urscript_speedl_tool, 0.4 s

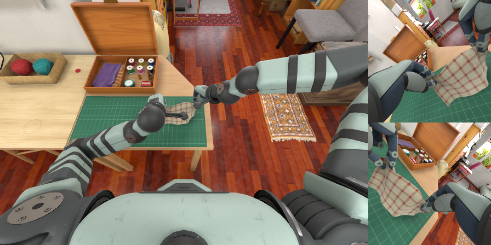R 44 504 354, -25 97 -6, -30 -2 95, 0, tips 12 31 106, 15 42 105, 6 42 108, -9 36 47. L -80 490 318, 10 98 20, 26 17 -95, 0, tips 13 -38 103, 22 -45 105, 5 -47 104, -8 -36 47. Base. Head 0 62. Camera 1368, 0 88 47, 100 0 0

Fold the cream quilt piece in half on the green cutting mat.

speedl(in_tool([-0.016, 0.086, 0.058, 0.00, 0.00, -0.02]), a=5) # right
rq_move(255) # right
set_thumb([0.000, 0.000, 0.000]) # right
set_index([0.000, 0.000, 0.000]) # right
set_middle([0.000, 0.000, 0.000]) # right
set_ring([0.000, 0.000, 0.000]) # right
speedl(in_tool([-0.010, -0.066, 0.062, -0.05, 0.00, -0.02]), a=5) # left
rq_move(255) # left
set_thumb([0.000, 0.000, 0.000]) # left
set_index([0.000, 0.000, 0.000]) # left
set_middle([0.000, 0.000, 0.000]) # left
set_ring([0.000, 0.000, 0.000]) # left
set_base([0.000, 0.000, 0.000])
set_head([0.00, 0.00])
